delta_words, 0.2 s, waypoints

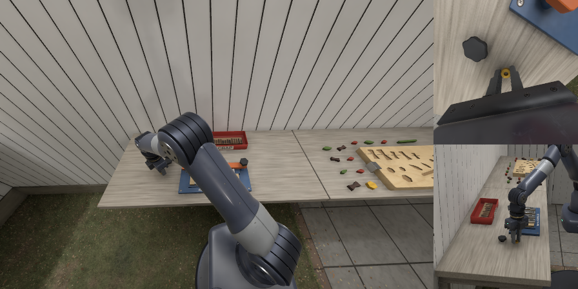R -280 650 393, 0 100 0, 72 0 -69, 20. Base. Camera 673, 0 75 66, 100 0 0

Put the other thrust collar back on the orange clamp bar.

R right 7 up 31 away 1 ccw 7 close 20
